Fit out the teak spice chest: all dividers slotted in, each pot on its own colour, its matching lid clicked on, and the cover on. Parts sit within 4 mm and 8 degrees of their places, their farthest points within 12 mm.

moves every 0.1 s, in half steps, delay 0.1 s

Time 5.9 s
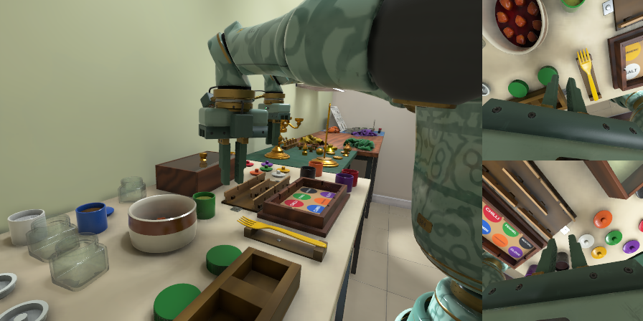C513 R524532451501600500445500584022e585469492 L497533358500600501591500541015e534486296

R450550445499462503500
R450552445499462503500
R451554447501462502500
R454554452501464502500
R466550463499472503500
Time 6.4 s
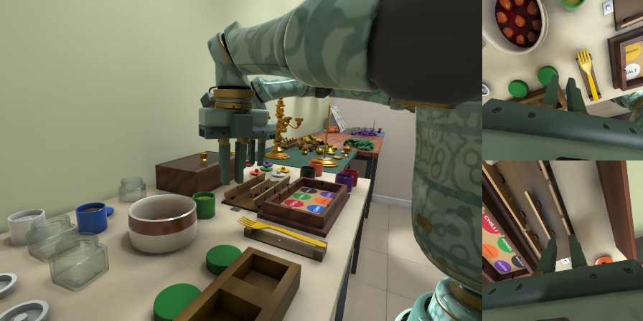C513 R511546437501600501420501560022e570480479 L497533358500600501591500541015e534486296

R478540478499482503500
R489522491
hold
R500498500501500502500
hold
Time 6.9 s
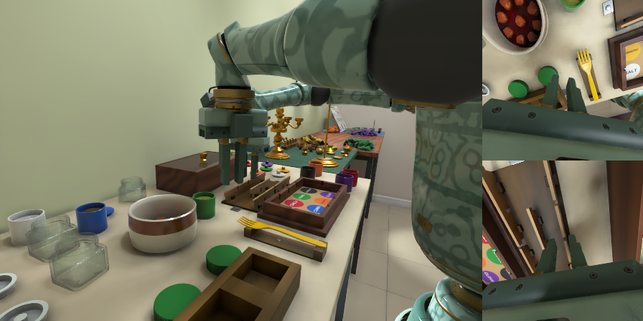C513 R506553433500600500414500551022e565487473 L497533358500600501591500541015e534486296

hold
hold
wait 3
R499514503
R495530504
R496534501
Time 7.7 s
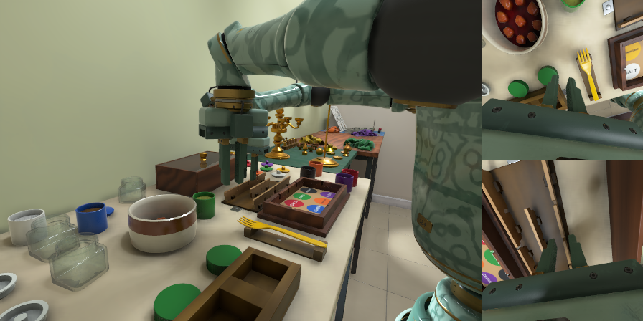C513 R506555433500600500414500551022e565487473 L497533358500600501591500541015e534486296

R500528500
R502518499
hold
R500500500
R502500499500500500478
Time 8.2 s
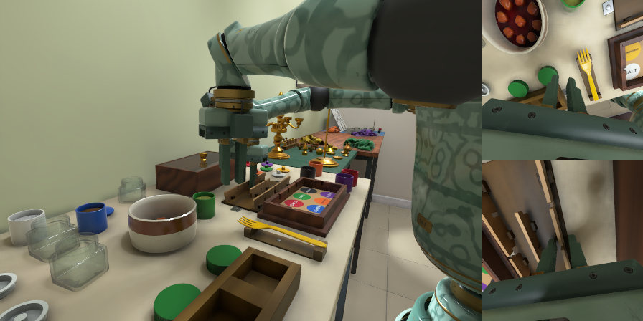C513 R506561433500600500414500551022e565491472 L497533358500600501591500541015e534486296

hold
hold
R500498500
R500496500
R500482500
R504466499e501472502
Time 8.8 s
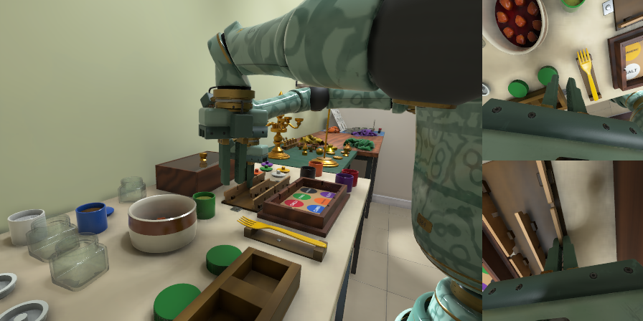C513 R506560433500600500414500551004e565491472 L497533358500600501591500541015e534486296

R512446492
R528434482
R552440468502502499500
R575458454
R589478445
